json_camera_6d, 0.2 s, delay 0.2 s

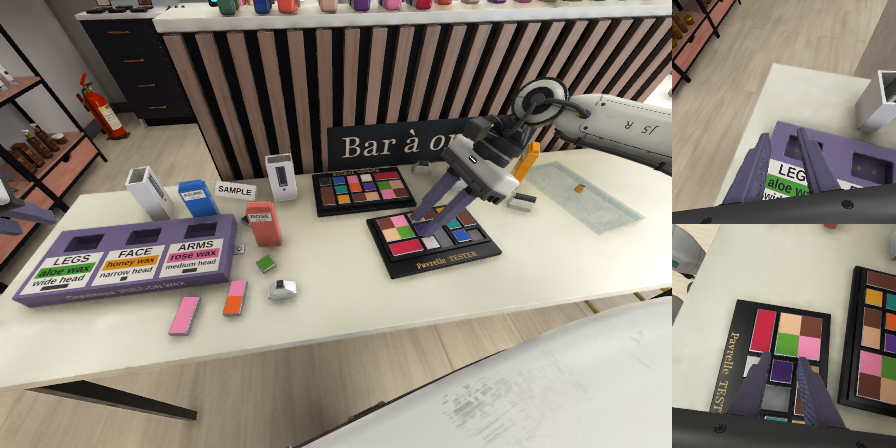R 179 -2 520, -46 67 58, -25 -73 64, 35. L -514 -3 422, -33 14 93, 85 -39 36, 35. Base. Camera 429, 0 -67 -75
{"right": {"position": [0.179, -0.002, 0.520], "rotation": [-0.855, -0.148, -0.497, -0.247, -0.727, 0.641], "gripper": 0.035}, "left": {"position": [-0.514, -0.003, 0.422], "rotation": [-0.418, -0.909, -0.012, 0.847, -0.394, 0.356], "gripper": 0.035}, "base": [0.000, 0.000, 0.000]}

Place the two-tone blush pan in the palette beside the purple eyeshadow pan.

{"right": {"position": [0.141, -0.014, 0.482], "rotation": [-0.810, -0.027, -0.586, -0.415, -0.680, 0.605], "gripper": 0.041}, "left": {"position": [-0.514, -0.003, 0.422], "rotation": [-0.418, -0.909, -0.012, 0.847, -0.394, 0.356], "gripper": 0.035}, "base": [0.000, 0.000, 0.000]}
